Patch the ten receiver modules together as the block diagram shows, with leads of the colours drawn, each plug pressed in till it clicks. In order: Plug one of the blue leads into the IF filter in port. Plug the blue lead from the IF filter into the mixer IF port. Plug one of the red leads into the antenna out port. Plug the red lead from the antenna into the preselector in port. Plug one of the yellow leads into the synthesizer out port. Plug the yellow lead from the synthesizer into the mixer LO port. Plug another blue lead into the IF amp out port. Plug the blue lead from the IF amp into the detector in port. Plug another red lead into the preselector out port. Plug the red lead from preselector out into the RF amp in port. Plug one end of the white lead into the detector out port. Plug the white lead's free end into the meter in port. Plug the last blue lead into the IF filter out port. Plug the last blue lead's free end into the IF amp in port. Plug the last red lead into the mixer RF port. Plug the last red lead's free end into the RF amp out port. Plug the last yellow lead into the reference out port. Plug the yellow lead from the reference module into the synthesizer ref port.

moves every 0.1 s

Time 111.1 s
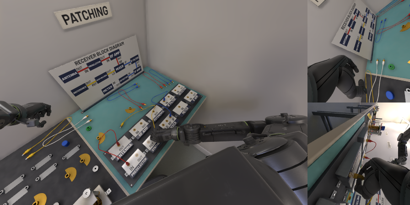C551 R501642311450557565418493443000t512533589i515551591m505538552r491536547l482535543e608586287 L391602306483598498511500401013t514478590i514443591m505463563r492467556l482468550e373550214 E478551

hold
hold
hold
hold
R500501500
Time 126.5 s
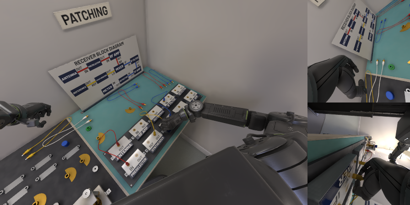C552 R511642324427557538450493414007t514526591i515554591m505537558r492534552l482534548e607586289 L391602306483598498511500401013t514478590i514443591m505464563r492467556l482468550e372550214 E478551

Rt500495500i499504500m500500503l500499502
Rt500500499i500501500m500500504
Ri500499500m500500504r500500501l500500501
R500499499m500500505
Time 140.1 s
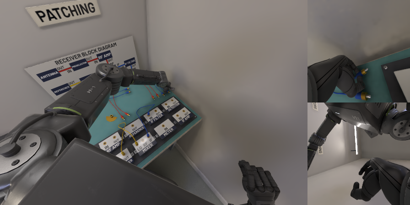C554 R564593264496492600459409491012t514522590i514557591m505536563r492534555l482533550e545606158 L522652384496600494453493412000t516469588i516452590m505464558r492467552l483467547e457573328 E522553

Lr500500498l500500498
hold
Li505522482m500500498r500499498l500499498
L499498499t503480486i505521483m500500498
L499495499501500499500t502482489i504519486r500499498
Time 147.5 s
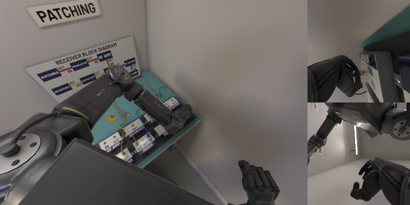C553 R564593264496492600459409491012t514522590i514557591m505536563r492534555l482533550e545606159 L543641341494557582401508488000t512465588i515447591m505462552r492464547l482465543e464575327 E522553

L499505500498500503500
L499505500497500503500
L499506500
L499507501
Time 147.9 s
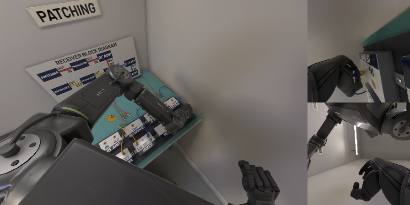C553 R564593264496492600459409491012t514522590i514557591m505536563r492534555l482533550e545606159 L543641341493559581401506488000t512465588i515447591m505462552r492464547l482465543e464574327 E522553

L499508501
L499509501
hold
L498508502
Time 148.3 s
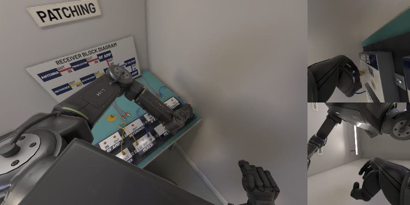C553 R564593264496492600459409491012t514522590i514557591m505536563r492534555l482533550e545606159 L543641341493559580401506488000t510465587i515447591m505462552r492464547l482465543e464574327 E522553

hold
hold
hold
hold
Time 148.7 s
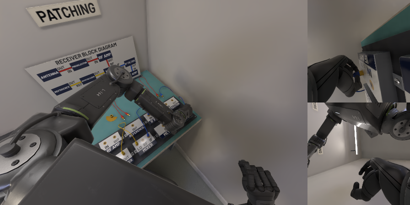C553 R564593264496492600459409491012t514522590i514557591m505536563r492534555l482533550e545606159 L543642341493559580401505488000t510465588i515447591m505462552r492464547l482465543e464575327 E522553

L498506501
hold
L498507501
L498508501
hold
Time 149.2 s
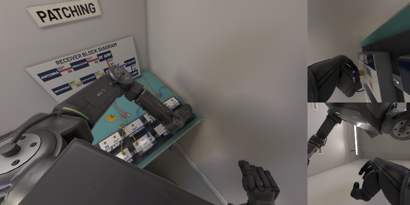C553 R564593264496492600459409491012t514522590i514557591m505536563r492534555l482533550e545606159 L543642342493559580401505488000t510465587i515447591m505462552r492464547l482465543e464575327 E522553

hold
L498502500
L499497500500500500500t510477481i508531476
L499496500t508484489i506526483m500500502r500501501l500500501
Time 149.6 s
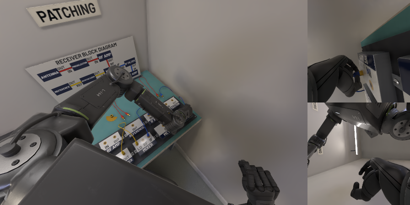C553 R564593264496492600459409491012t514522590i514557591m505536563r492534555l482533550e545606159 L543642341493559580401505488000t510465587i515447591m505462552r492464547l482465543e464575327 E522553

Lt505498498i502511495m500500505r500501503l501501505
Lt503511503i500497500m500501508r500502507l500501504
Lt502513503i499494500r500501504l500501505
Lt501512503i499493500m500501504
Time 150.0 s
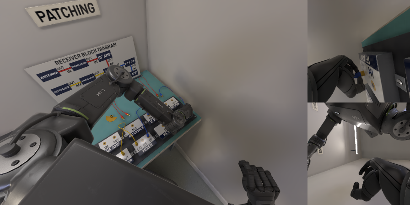C554 R564593264496492600459409491012t514522590i514557591m505536563r492534555l482533550e545606158 L543641341493559580401505488007t515474591i515445591m505463559r492466552l482467548e464574327 E522553

Lt500505500m500500504r500500502l501501502
Lt500500499i500500501
Lm500499503
L499500500m500499503r500500502
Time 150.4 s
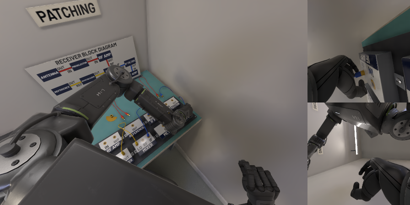C553 R564593264496492600459409491012t514522590i514557591m505536563r492534555l482533550e545606159 L543641341493559580401506488013t514479591i514443592m505464562r492466554l482467550e464574327 E522553

L499499499i500501500
L499496497
L500492494e502492502
L499484491498499500500
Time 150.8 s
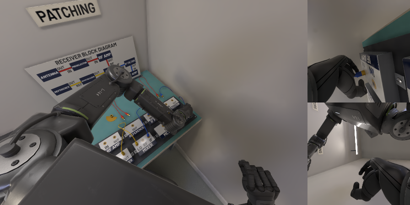C554 R564593264496492600459409491012t514522590i514557591m505536563r492534555l482533550e545606158 L543640340493559580401506488013t515478590i514443592m505463564r492466556l482468550e464574327 E522553

L498475490496498500500m500500499
L494464496492493501500
L489456505488489500500m500501498
L481453520485484495500e473470508
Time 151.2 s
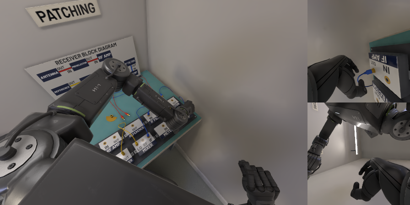C554 R564593264496492600459409491012t514522590i514557591m505536563r492534555l482533550e545606158 L541630338488565575402504481013t515478590i514443592m505463563r492466556l482468550e462567329 E522553

L473456534484480489500e462474506
L465466548484477483500e450483503
L459478557484476479500e444491499
L456494561485477477500
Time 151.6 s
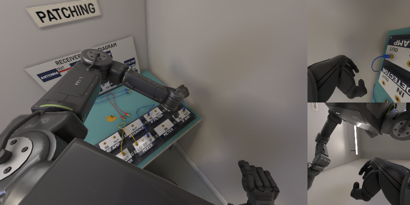C554 R564593264496492600459409491012t514522590i514557591m505536563r492534555l482533550e545606158 L531619351484580558411513457012t515478590i514443592m505464562r492466556l482468550e447561330 E522553

L457507561484478477500
L460523556478479480500
L465536550470480485500
L473546541460481494500
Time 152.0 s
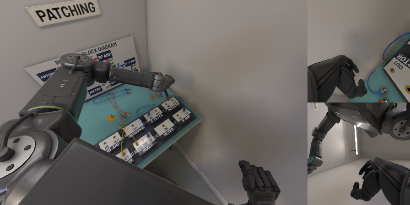C554 R564593264496492600459409491012t514522590i514557591m505536563r492534555l482533550e545606158 L519625370492594533428518433012t515478590i514443592m505464562r492466556l482468550e434563328 E522553

L481549532456483500500
L490543521465487501500e534505506
L495535511479492499500
L497525504
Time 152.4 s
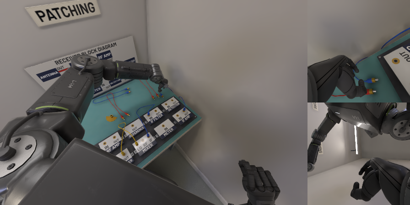C554 R564593264496492600459409491012t514522590i514557591m505536563r492534555l482533550e545606158 L513640377491599491440487421012t515478590i514443592m505464562r492466556l482468550e442565328 E522553

L498517500498498499500
L499509499
hold
hold
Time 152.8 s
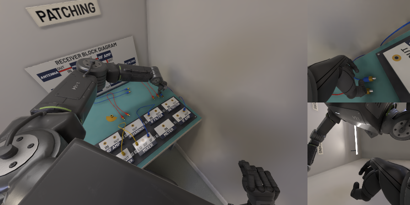C554 R564593264496492600459409491012t514522590i514557591m505536563r492534555l482533550e545606158 L513645377492599489441486420012t515478590i514443592m505464562r492466556l482468550e444568329 E522553

hold
hold
hold
L499504497501498499500i500499500
L500509494502497499500
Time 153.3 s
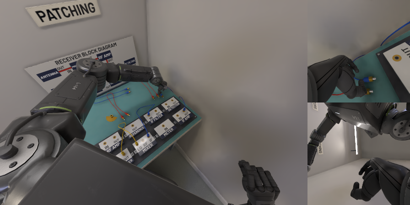C554 R564593264496492600459409491012t514522590i514557591m505536563r492534555l482533550e545606158 L513645377492599489442487420012t515478590i514443592m505464562r492466556l482468550e444568328 E522553

L500513493502497498500
L500513493
L499512495501499499500
L499510497
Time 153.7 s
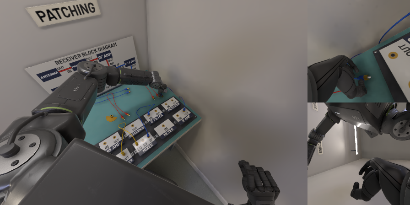C554 R564593264496492600459409491012t514522590i514557591m505536563r492534555l482533550e545606158 L513649376494599491444489418013t515478590i514443592m505464562r492466556l482468550e443571328 E522553

L499508498
L499505498
hold
L500501499
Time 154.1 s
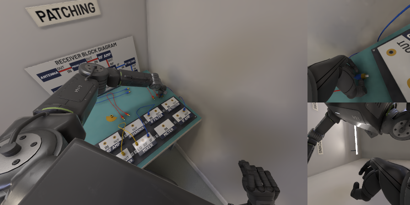C554 R564593264496492600459409491012t514522590i514557591m505536563r492534555l482533550e545606158 L513652375494599491444489418013t515478590i514443592m505464562r492466556l482468550e443572328 E522553

hold
Lt500495500i501505500
hold
Li500505500
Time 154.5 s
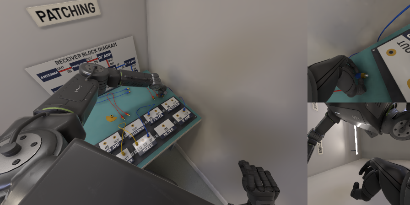C554 R564593264496492600459409491012t514522590i514557591m505536563r492534555l482533550e545606158 L513652375494599491444489418007t515475590i515446591m505464562r492466556l482468550e443572328 E522553

L499500499i500505500
Lt500503500i500501500
Lt501493496i502508496m500500499r500500499
Lt502482490i504516489m500500498r500500497l500500498
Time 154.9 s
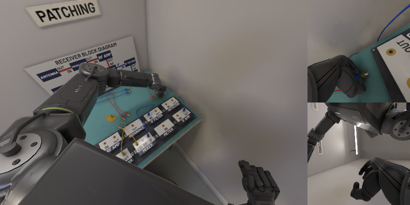C554 R564593264496492600459409491012t514522590i514557591m505536563r492534555l482533550e545606158 L513652375494599491444489418002t515472589i516451590m505464561r492466555l482468550e443572328 E522553

Lt504475484i505522483m500500497
Lt503478486i505520485m500500497l501500498
Lt502478486i505522484m500500497r500500498l501500498
Lm500500497r500500498
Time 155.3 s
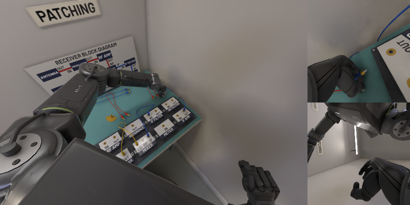C554 R564593264496492600459409491012t514522590i514557591m505536563r492534555l482533550e545606158 L513652375494599491444489418000t516470589i515452591m505464558r492466552l483467547e443572328 E522553

Li506522482r500500498l500500498
Lt503478484m500500497r500500498l500500498
hold
Lt502480486i505521483m500500498r500500498l500499498
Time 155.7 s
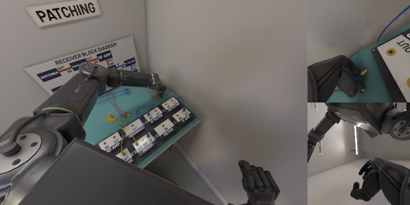C554 R564593264496492600459409491012t514522590i514557591m505536563r492534555l482533550e545606158 L513652375494599491444489418000t516470589i515452591m505464554r492466550l483467545e443572328 E522553

L500496499501500499500t502482489i505519486m500499498r500500498
L500491499502500498500t501484490i504517487r499499498
L500481499504500497500t501486491i504516489m500499499l500499499
L500470498506501496500t500487492i503515490e484485501
